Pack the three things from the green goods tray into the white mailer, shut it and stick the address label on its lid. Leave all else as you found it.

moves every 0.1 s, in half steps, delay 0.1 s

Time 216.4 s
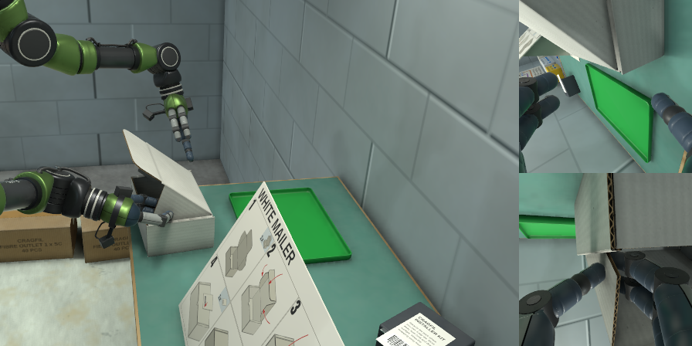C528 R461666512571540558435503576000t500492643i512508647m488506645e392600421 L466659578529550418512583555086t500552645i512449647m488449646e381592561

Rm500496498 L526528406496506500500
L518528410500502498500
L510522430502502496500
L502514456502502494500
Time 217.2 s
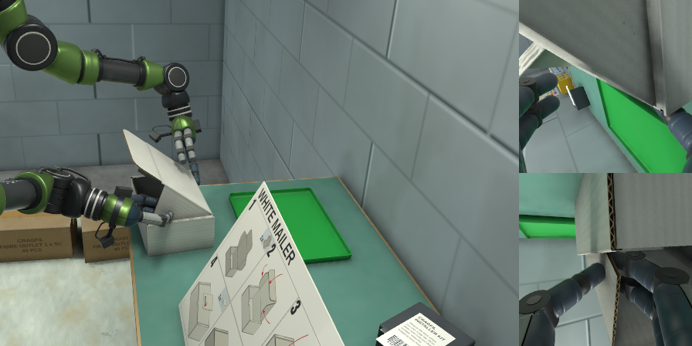C528 R461666512571540558435503576000t500493643i512508647m488506645e392600421 L470664560525547416516584552086t500552645i512449647m488449646e384592556

L500498498
hold
Rt500508497i500480489m500497499
Rt500503499i500492496m500499500
R496504496t500499500i500501500m500501500
Rt500498500i500502500m500502500
R494502496t500497500i500503500m500503500
R490500494t500496500i500503499m500504500
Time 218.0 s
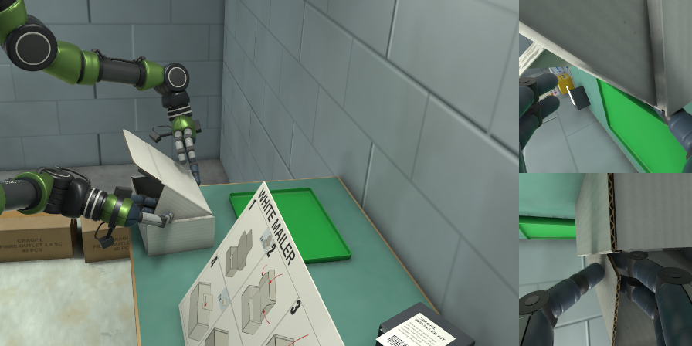C528 R461666512570541558435503576002t500490643i512511648m488508645e392600421 L470664559526547416516584552086t500552645i512449647m488449646e384592556

R482494490498502500500t500485501i500514499m500513501
R466488484t500484501i500514499m500514501
R450480478500504500500t500489502i500511500m500512501
R438476474504506504500
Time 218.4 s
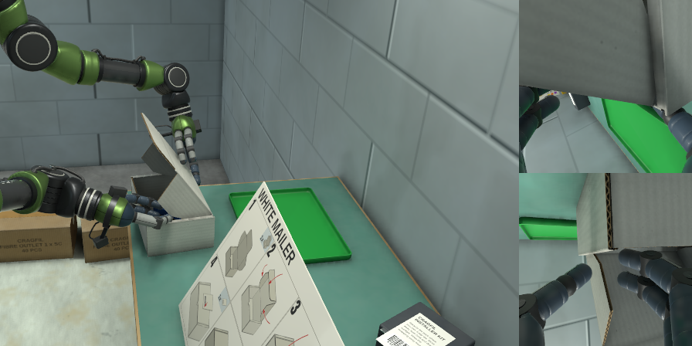C528 R457665510571542557436504577028t500476645i512522646m488520646e392600419 L470664559526547416516584552086t500552645i512449647m488449646e384592556

R432472476510510510500
R430466490526516526500
R430458508540524542500m500501500
R430448536554530558500
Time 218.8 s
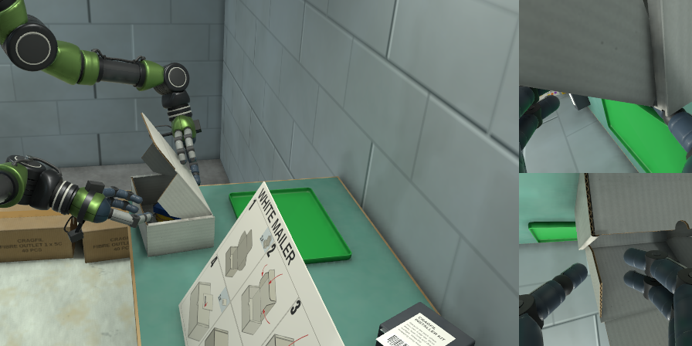C528 R447661507571543556441493580033t500474646i512525647m488524646e394598413 L470664559526547416516584552086t500552645i512449647m488449646e384592556

R432440556562534568500
R436430578568536572500
R440422594572538572500
R450414604572538572500
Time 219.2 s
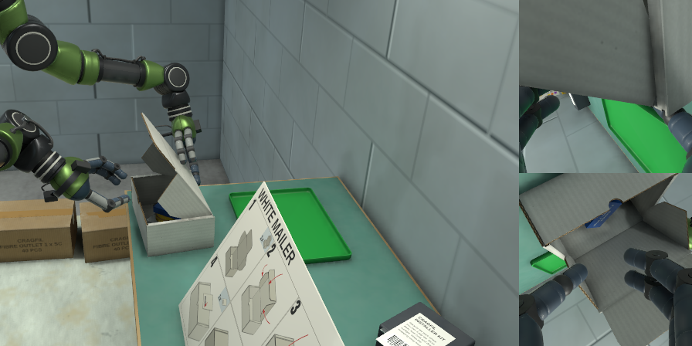C528 R436651516565549558467449579033t500474646i512525647m488525646e396598412 L470664559525547415516584552086t500552645i512449647m488449646e384592556

R460410610572538574500
R480408606566542574500
R500406600560546574500
R522404590552552570500
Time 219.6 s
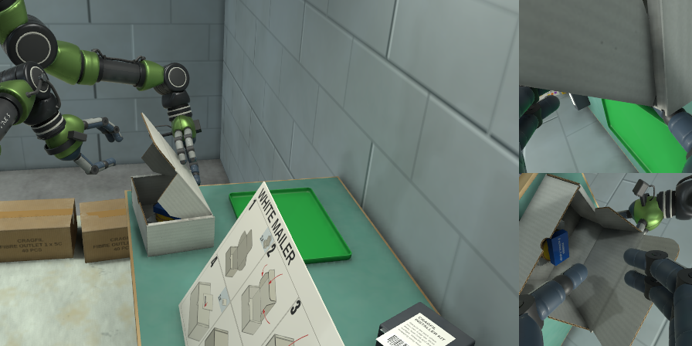C528 R430638533558551563511418556033t500474646i512525647m488525646e395600420 L470664559526547415516584552086t500552645i512449647m488449646e384592556

R536406582544554564500
R538418566534548548500
R532438548524540530500
R520462526
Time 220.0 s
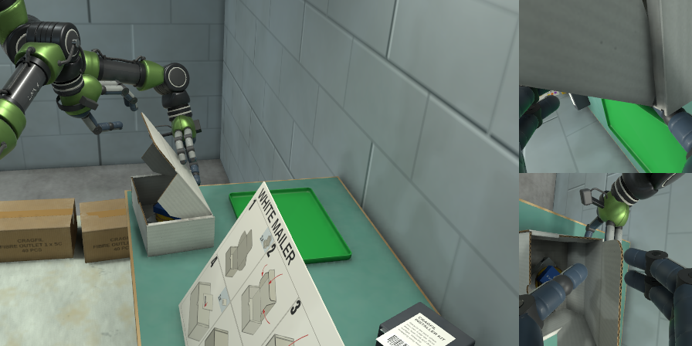C528 R435624546558556559552419527033t500474646i512525647m488525646e395601434 L470664560526547415516584552086t500552645i512449647m488449646e384592556

R510480510506514506500
hold
hold
R498498498
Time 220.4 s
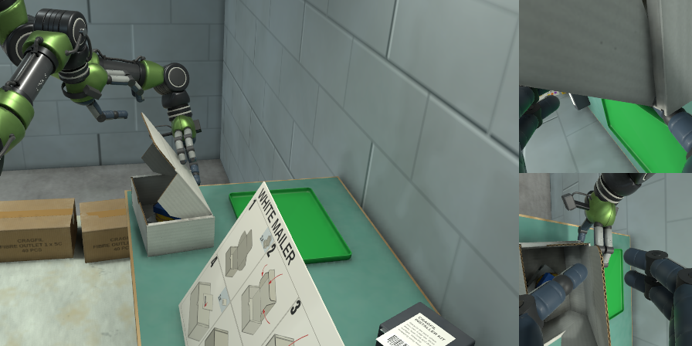C528 R437620548560557556557420519033t500474646i512525647m488525646e396601439 L470664560526547416516584552086t500552645i512449647m488449646e384592556

hold
R500502500t500506500i500495500m500495500
R504506500
R512516502t500506500i500495500m500495500 Li500501500
R520524504t500506500i500495500m500495500
